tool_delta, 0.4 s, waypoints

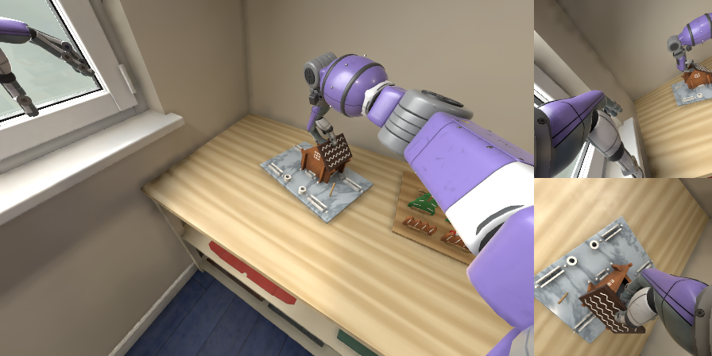R 210 373 530, 66 67 -33, -47 72 51, 4, tips 16 38 124, 24 57 125, 6 56 125, -10 43 55. L -376 138 364, 11 97 24, -40 26 -88, 96, tips 15 12 123, 21 -106 124, 4 -106 125, -13 -107 122. Base. Camera 512, 0 71 70, 100 0 0

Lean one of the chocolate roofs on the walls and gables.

R500500499500500500506t500497500i500503500m500504500r500500500 L501500500500500500500 B500500500
